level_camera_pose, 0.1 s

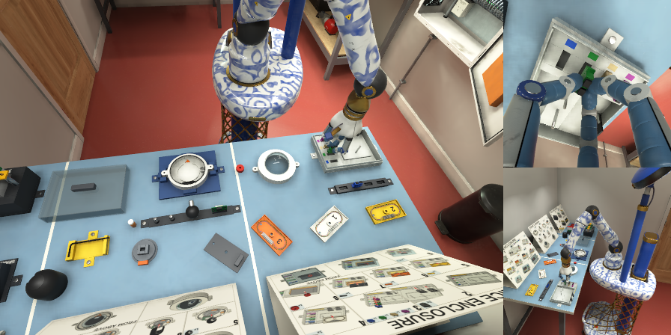R 308 633 508, -2 100 0, -20 -1 98, 4, tips 0 -14 146, 6 6 143, -5 6 143. Base. Camera 1542, 5 84 55, 100 -6 0
R577658377498600500480499598004t500500500i500500500m500500500 B500500500

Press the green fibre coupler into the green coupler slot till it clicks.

R577659377500600498480502598012t500523486i480486484m520486484
